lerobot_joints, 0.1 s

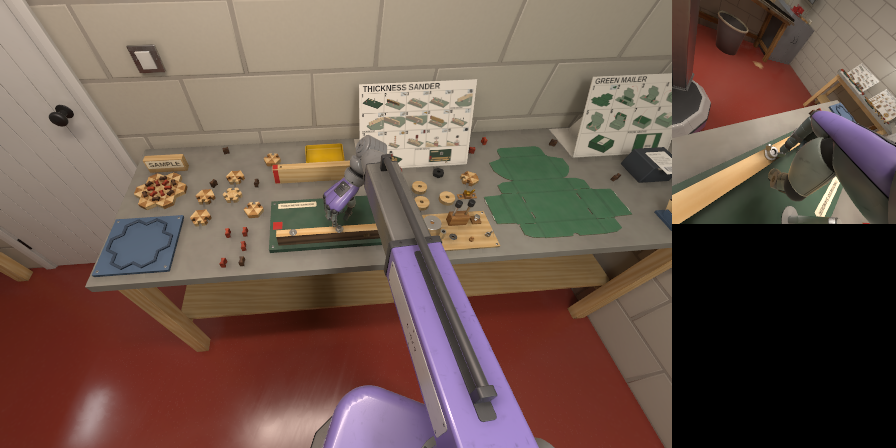R joints -28 85 222 33 -102 -116, 572 376 91, 1 0 -100, -82 57 -1, 10, tips 15 27 122, 15 68 123, 7 37 86, -9 32 78, -18 32 70. Torso joints 697. Base. Camera 27 198 829, 57 20 -80, 33 -94 0
{"j1.pos": -27.5, "j2.pos": 84.8, "j3.pos": 221.6, "j4.pos": 32.7, "j5.pos": -101.6, "j6.pos": -115.9, "grip.pos": 11, "thumb_x.pos": 14.8, "thumb_y.pos": 27.1, "thumb_z.pos": 122.0, "index_x.pos": 15.0, "index_y.pos": 68.2, "index_z.pos": 122.7, "middle_x.pos": 6.7, "middle_y.pos": 36.7, "middle_z.pos": 86.4, "ring_x.pos": -8.7, "ring_y.pos": 31.6, "ring_z.pos": 78.2, "little_x.pos": -18.5, "little_y.pos": 32.0, "little_z.pos": 70.2, "t1.pos": 697.2, "forward.pos": 0.0, "left.pos": 0.0, "turn_left.pos": 0.0}

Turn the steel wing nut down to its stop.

{"j1.pos": -25.0, "j2.pos": 84.4, "j3.pos": 183.2, "j4.pos": 36.4, "j5.pos": -89.5, "j6.pos": -98.8, "grip.pos": 11, "thumb_x.pos": 14.8, "thumb_y.pos": 26.7, "thumb_z.pos": 121.8, "index_x.pos": 14.6, "index_y.pos": 67.8, "index_z.pos": 122.5, "middle_x.pos": 6.6, "middle_y.pos": 36.7, "middle_z.pos": 86.4, "ring_x.pos": -8.5, "ring_y.pos": 31.4, "ring_z.pos": 77.7, "little_x.pos": -18.2, "little_y.pos": 32.1, "little_z.pos": 70.5, "t1.pos": 697.2, "forward.pos": 0.2, "left.pos": -0.1, "turn_left.pos": 0.0}
